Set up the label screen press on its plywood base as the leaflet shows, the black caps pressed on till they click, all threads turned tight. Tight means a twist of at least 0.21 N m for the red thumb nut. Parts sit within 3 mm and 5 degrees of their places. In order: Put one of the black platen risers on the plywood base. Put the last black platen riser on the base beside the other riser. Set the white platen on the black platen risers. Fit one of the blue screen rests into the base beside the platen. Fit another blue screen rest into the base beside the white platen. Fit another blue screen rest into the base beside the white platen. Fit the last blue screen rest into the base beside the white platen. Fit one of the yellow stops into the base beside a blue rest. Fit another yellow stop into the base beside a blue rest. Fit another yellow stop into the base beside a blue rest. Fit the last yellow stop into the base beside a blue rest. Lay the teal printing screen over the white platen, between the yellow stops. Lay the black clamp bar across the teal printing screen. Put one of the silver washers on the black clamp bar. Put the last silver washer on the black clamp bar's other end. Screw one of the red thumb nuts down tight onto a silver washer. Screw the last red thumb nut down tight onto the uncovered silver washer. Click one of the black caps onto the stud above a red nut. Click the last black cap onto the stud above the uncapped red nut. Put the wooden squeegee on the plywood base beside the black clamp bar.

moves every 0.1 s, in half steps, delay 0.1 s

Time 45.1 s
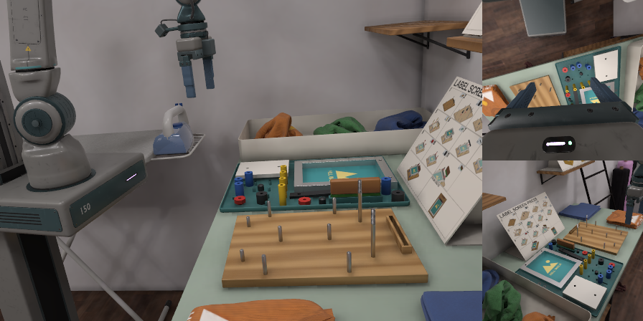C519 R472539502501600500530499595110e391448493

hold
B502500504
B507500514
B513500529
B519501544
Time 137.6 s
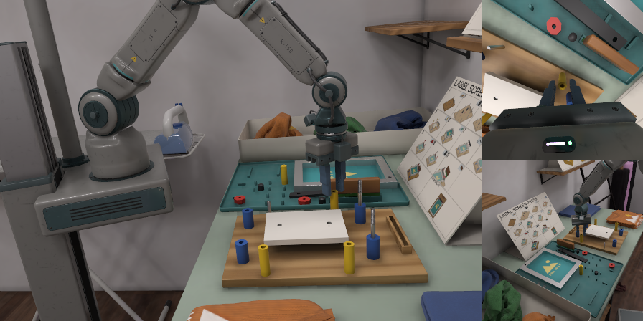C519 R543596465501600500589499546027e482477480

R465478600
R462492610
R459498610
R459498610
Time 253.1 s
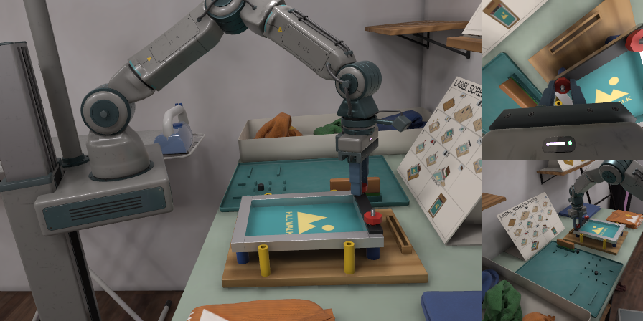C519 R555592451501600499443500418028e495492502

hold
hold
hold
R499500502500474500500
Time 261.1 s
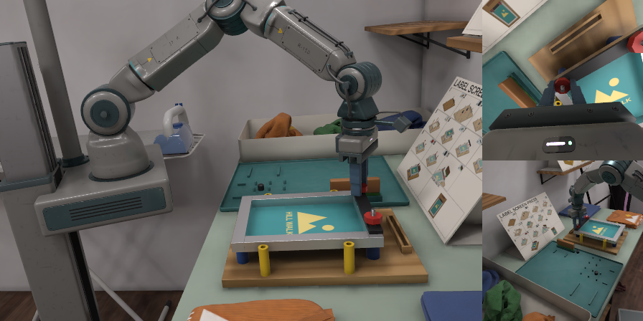C519 R555593451500600500441500419029e496493503

hold
hold
R499502502500508500511e505514515
R500494500500510500500e506518524
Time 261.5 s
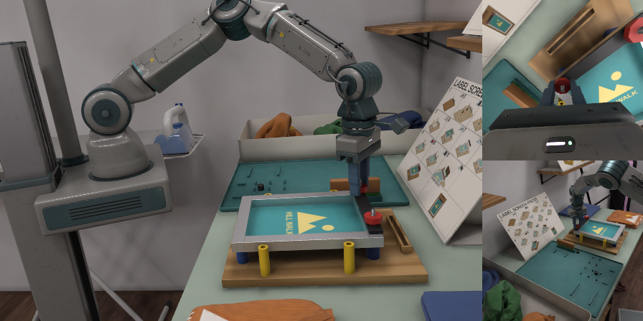C519 R555593451500600500435500424029e497495507

R499468502499506502500
R495444506499494502490
R480444523500462500500
R467462543500434500500
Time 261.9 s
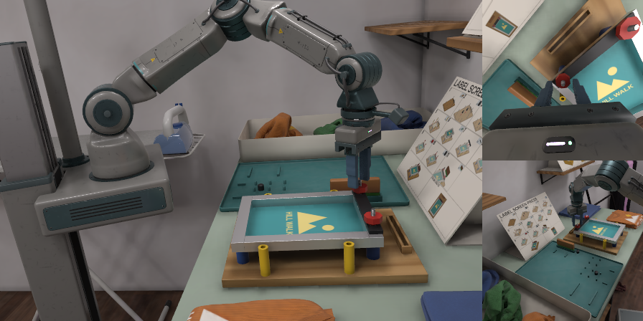C519 R554586452500600499434499425038e496495511

R461488554500420500500
R458508557500414500500
R457516555500412500500
R457516555500414500500
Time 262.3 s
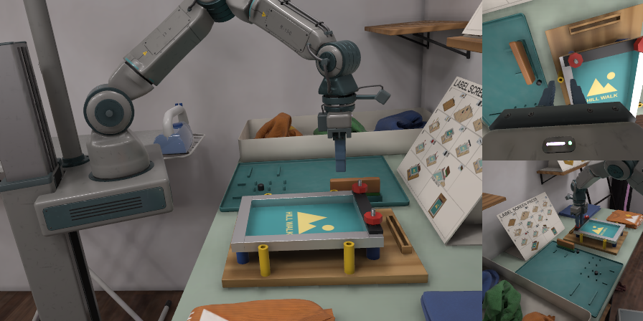C519 R546582463501600499484499401030e487483515

R460518555502414501500
R460518555502412501500
R458518554500412500500
R457516555500414500500
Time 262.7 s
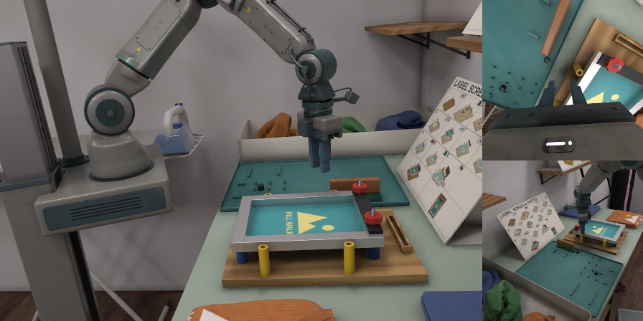C519 R537586475501600499548499412030e479474515

R458516557500414500500
R460518555500414500500
R458518554499414502500
R458518554500414503500
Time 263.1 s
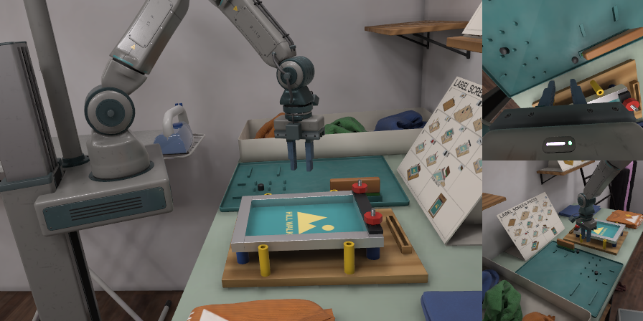C519 R528590487501600499592499460030e472468514

R458518557502414501500
R460516555500414500500
R458516554500414500500
R458518554500414500500
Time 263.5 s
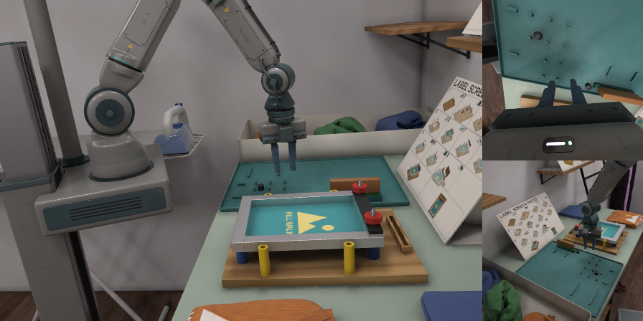C519 R519594499501600499597499525030e468464513

R458518554502414501500
R460516555502414501500
R462516552500418500500
R465518546500426500500
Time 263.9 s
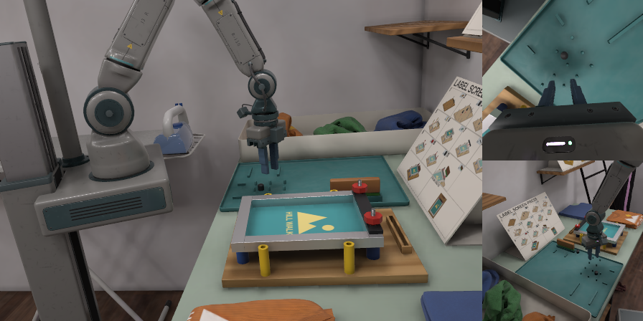C519 R510598511501600500561500579030e465463513

R474522533499448502500
R484526518499472502500
R495522509500488500500
R500510503
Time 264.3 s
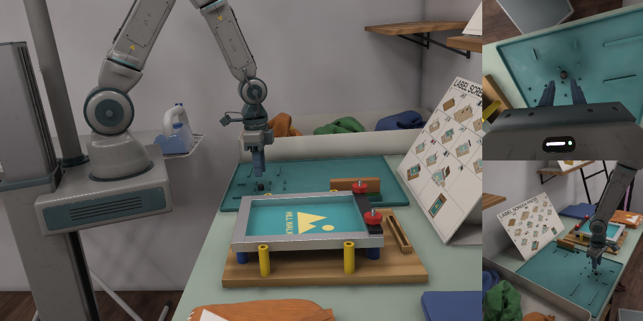C519 R504603519501600499524501597030e467464515

hold
hold
R500524500502500501500
R499546502
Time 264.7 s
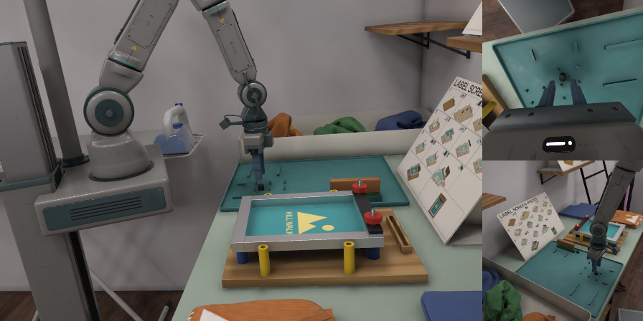C519 R504604519501600499523501597030e468465515

R502544501503500500500
R500530500
R498518499
R500510500
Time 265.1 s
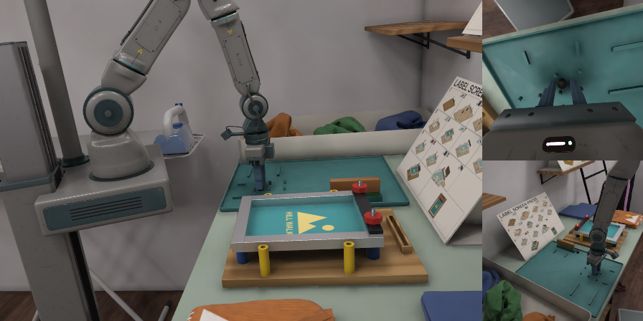C519 R504613519501600501523499597030e475470514

hold
hold
R500500500500500500470
hold
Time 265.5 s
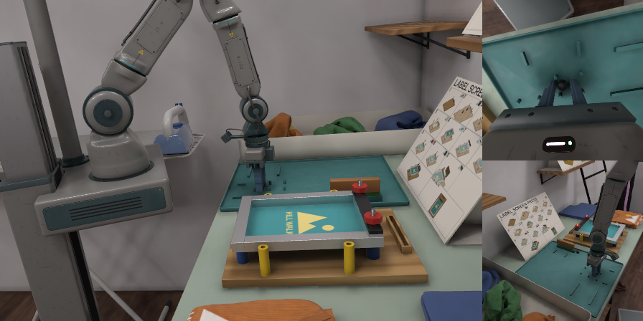C519 R504614519501600501523499597030e476471515

hold
hold
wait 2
R501472496
R505446488
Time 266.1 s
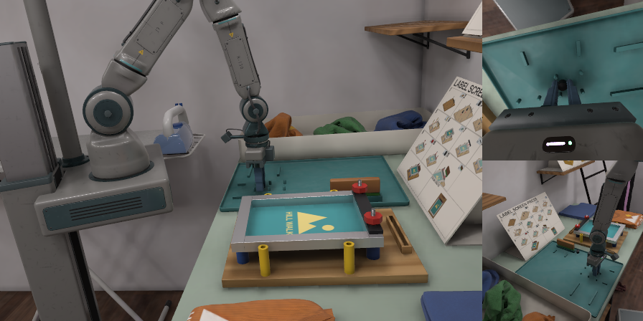C519 R504614519501600501523499597017e476471515

R516432461
R531434431
R544450408
R549468396
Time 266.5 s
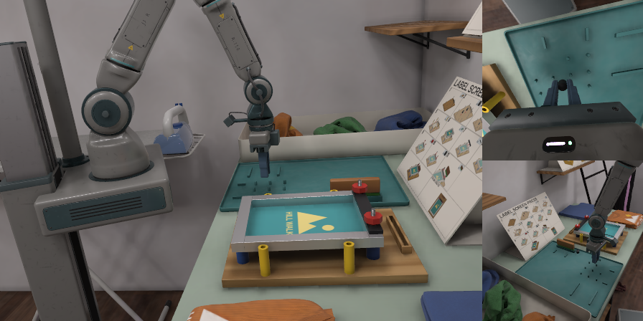C519 R509599509501600501523499597017e467463508

R550478392
R550478392
R550478392
R550478392
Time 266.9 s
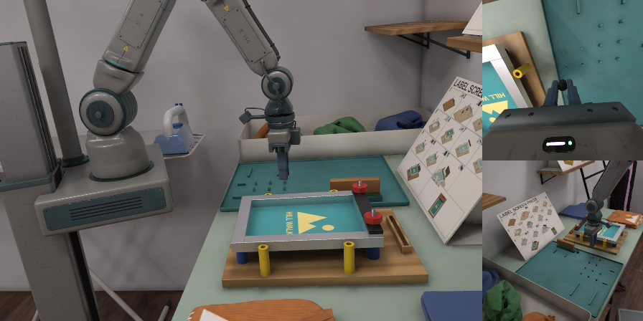C519 R520594485500600501523499597017e468463495

R550476392
R550476392
R551478393
R551478393
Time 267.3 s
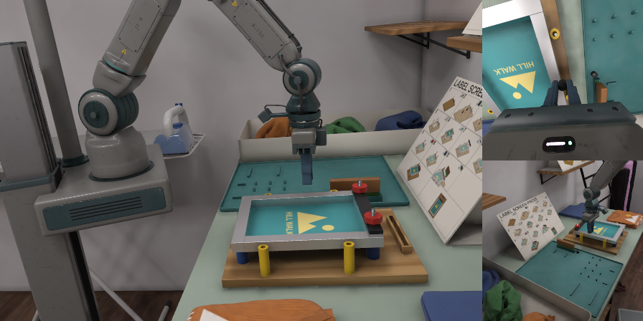C519 R530589461500600501523499597017e471467484

R550478392
R550476392
R550478395
R546480399
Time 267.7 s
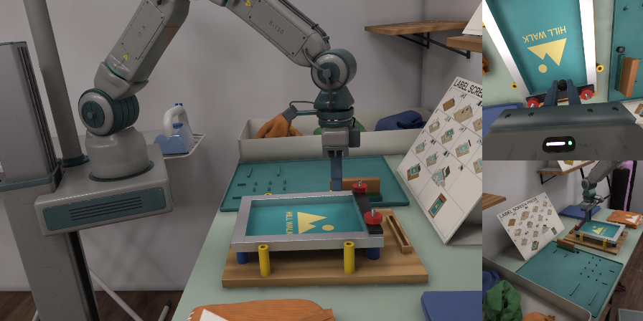C519 R542584437500600501522499597017e476474473

R538482414
R531486431
R522496450
R516508466
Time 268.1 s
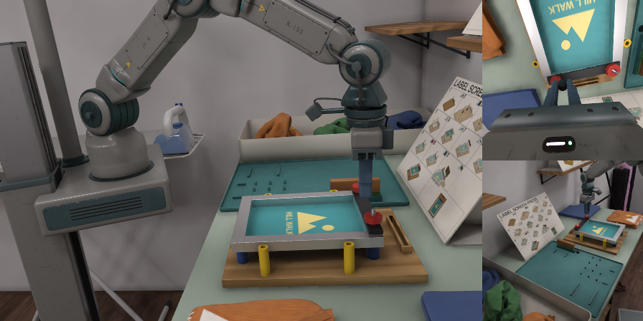C519 R550580420500600501523499597017e481484463

R510514482
R502512494
R500508500497500500500
hold
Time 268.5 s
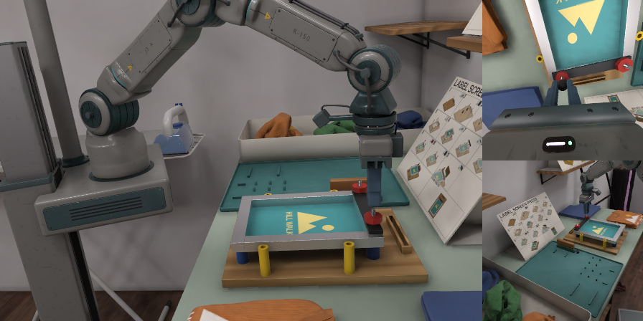C519 R551583416500600500522500597017e483489460

hold
hold
R498506499
R498512499501500498500
R500516500
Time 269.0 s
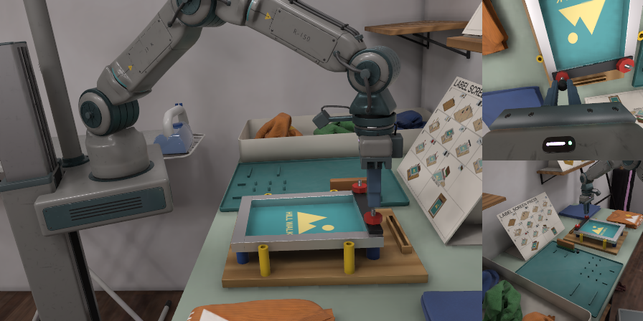C519 R551584417500600499522501597017e484489461

R500516500
R499514502
R499512502
R500506500
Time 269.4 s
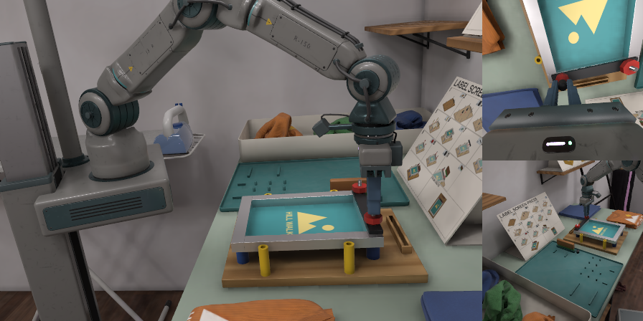C519 R551587416501600500522500597017e484490460

hold
hold
R500502500
R500502500500500500510
hold
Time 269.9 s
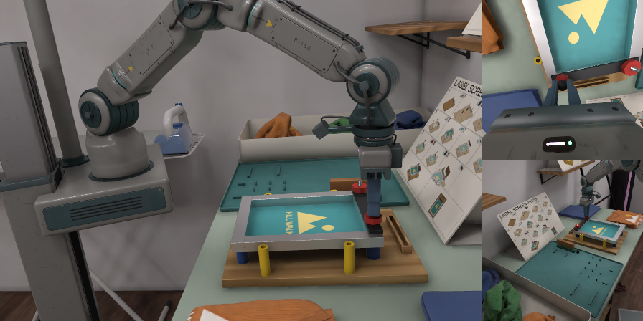C519 R551588416501600500522500597017e484490460

R500500500
hold
R500494500
R500482500
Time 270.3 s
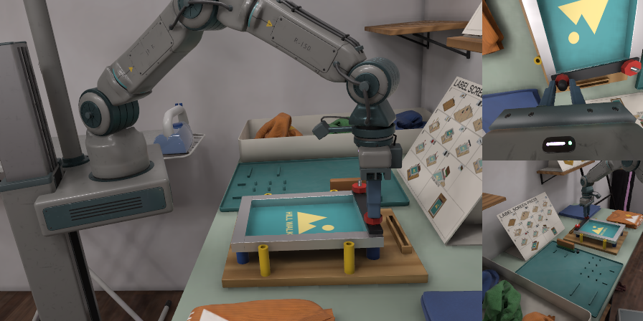C519 R551588417501600500522500597027e484490460

R500468500
R500474500
hold
hold
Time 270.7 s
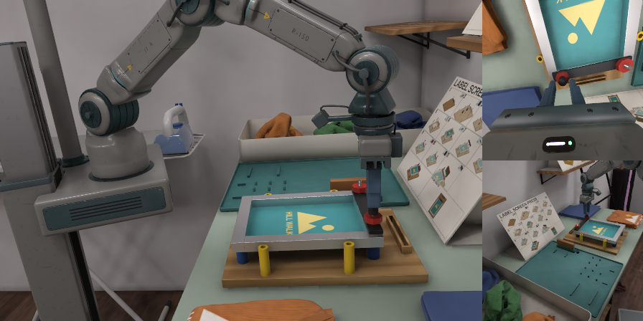C519 R551583417501600500522500597027e483488461

R500500500500500500473
hold
R500500500
hold
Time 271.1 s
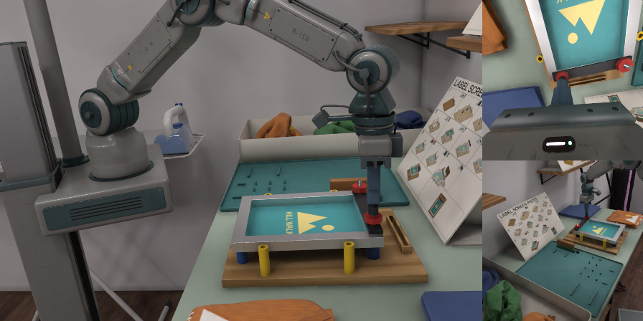C519 R551583416501600500522500597000e483488461

hold
R500506500
R500512500
R500514500
R500518500
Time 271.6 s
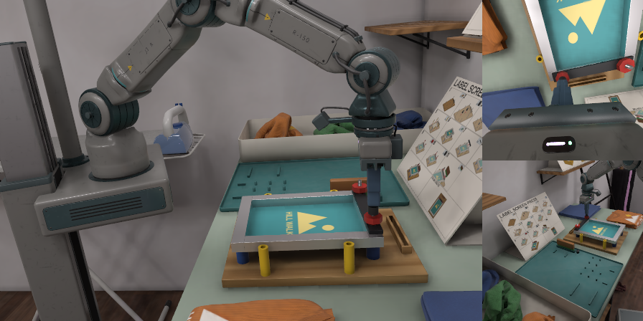C519 R551584416501600500522500597000e483489460

R500526500
R500532500
R500536500
R500540500
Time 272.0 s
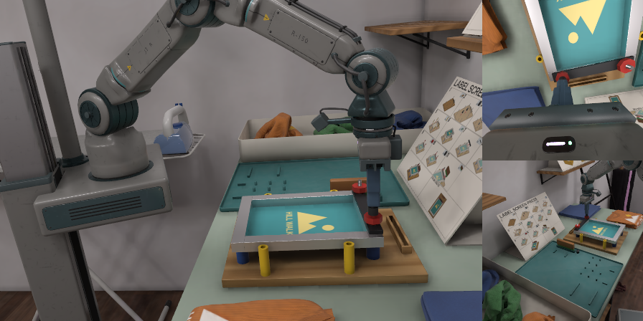C519 R551584416502600499522500597000e484489460

R500542500
hold
hold
R500528500
R502510501
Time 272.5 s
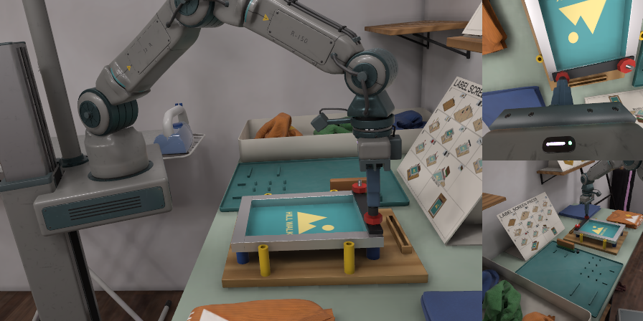C519 R551584416502600499522500597000e484489460

R500484506500498503500
R497460519500494500526
R492464554500486500500
R486490592500476500500
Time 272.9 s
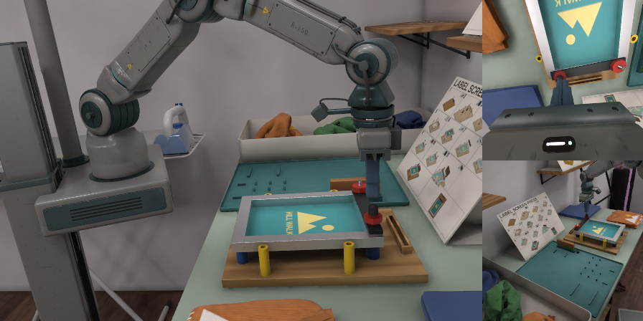C519 R551579419501600500519500598015e482486462

R486514610500470500500
R483524613500468500500
R483528613500468500500
R485528614500470500500
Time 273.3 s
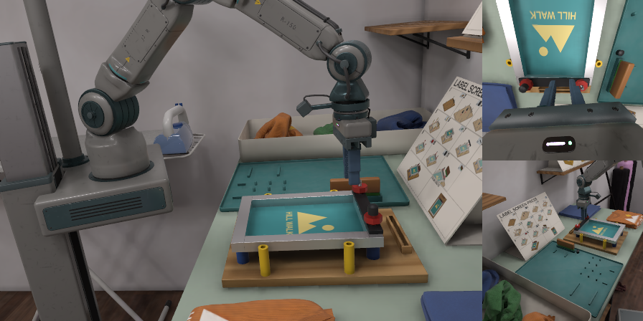C519 R547582443501600500497500600026e479477472

R483528613500470500500
R484528612500470500500
R484528612502470501500
R484532609502470501500
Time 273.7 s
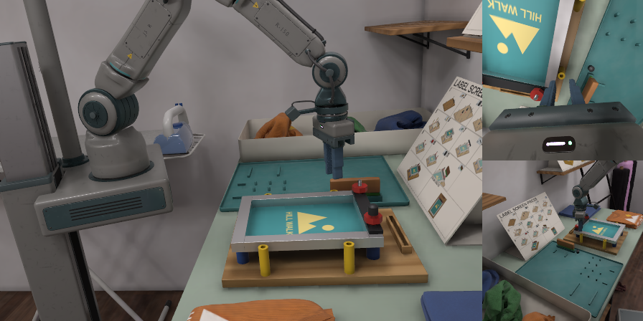C519 R544588468501600500474501597026e477473481

R486548592500474500500
R489562570500480500500
R494558540
R500544516500496500500
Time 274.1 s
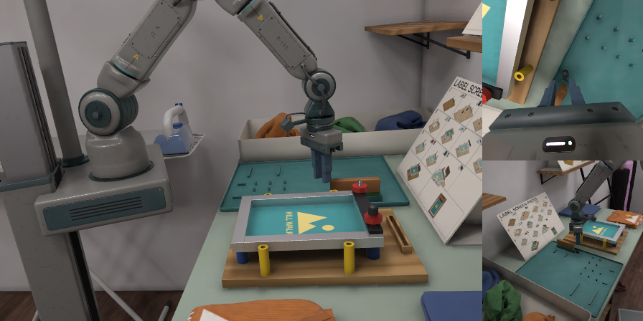C519 R541599486501600500458500591026e481474489

R500526503
R500512500
hold
hold
